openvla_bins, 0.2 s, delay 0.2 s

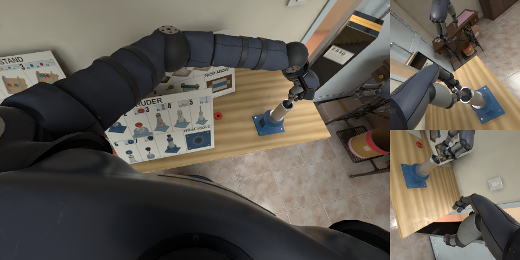R 603 -96 573, 22 13 97, -73 -64 25, 65, tips 15 7 124, 23 87 125, 6 87 125, -10 40 66, -21 40 60. L 362 -120 606, 4 36 93, -98 18 -2, 3, tips 15 -36 124, 23 -53 125, 6 -53 125, -10 -43 56, -22 -42 51. Base. Head 18 68. Camera 759, 0 -37 -93

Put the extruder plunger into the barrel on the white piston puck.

128 128 128 128 128 128 173 128 128 128 128 128 128 128 128 128 128 128 128 128 128 128 128 130 131 128 128 128 0 128 128 128 128 128 128 128 128 128 128 128 128 128 128 128 128 128 128 128 128
